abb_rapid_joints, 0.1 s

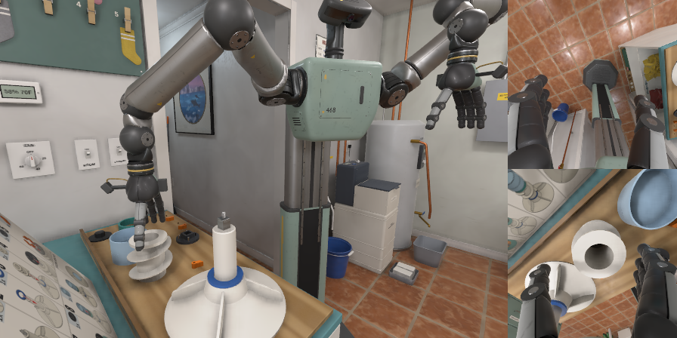R joints 109 31 112 106 56 7 -39, 224 -643 150, 0 0 -100, -99 11 0, 126, tips 0 -76 145, 23 74 147, 0 74 147, -23 74 147. L joints 144 37 -115 131 -69 38 -88, 382 152 412, 0 0 -100, 0 -100 0, 126, tips 0 76 145, 23 -74 147, 0 -74 147, -23 -74 147. Torso joints 919. Base. Camera 856 -541 425, -94 28 -20, 28 96 -1
T_ROB_R: MoveAbsJ [108.8,30.5,111.7,105.9,55.9,7.5,-39.5], vmax, fine, tool0;
T_ROB_R: g_MoveTo 126.1;
T_ROB_R: Set_thumb [0.0,-75.9,144.9];
T_ROB_R: Set_index [23.0,74.1,146.5];
T_ROB_R: Set_middle [0.0,73.9,146.8];
T_ROB_R: Set_ring [-23.0,74.1,146.6];
T_ROB_L: MoveAbsJ [144.3,36.7,-114.7,131.2,-69.0,38.3,-87.7], vmax, fine, tool0;
T_ROB_L: g_MoveTo 126.1;
T_ROB_L: Set_thumb [0.0,75.7,144.9];
T_ROB_L: Set_index [23.0,-74.0,146.6];
T_ROB_L: Set_middle [0.0,-74.0,146.5];
T_ROB_L: Set_ring [-23.0,-74.1,146.5];
Set_torso [918.9];
Set_base [0.0,0.0,0.0];

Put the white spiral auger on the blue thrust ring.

T_ROB_R: MoveAbsJ [108.0,32.9,113.9,105.3,53.9,6.3,-40.8], vmax, fine, tool0;
T_ROB_R: g_MoveTo 120.1;
T_ROB_R: Set_thumb [0.0,-68.7,144.9];
T_ROB_R: Set_index [23.0,66.9,146.6];
T_ROB_R: Set_middle [0.0,67.2,146.9];
T_ROB_R: Set_ring [-23.0,66.9,146.6];
T_ROB_L: MoveAbsJ [144.3,36.6,-114.6,131.3,-69.0,38.3,-87.6], vmax, fine, tool0;
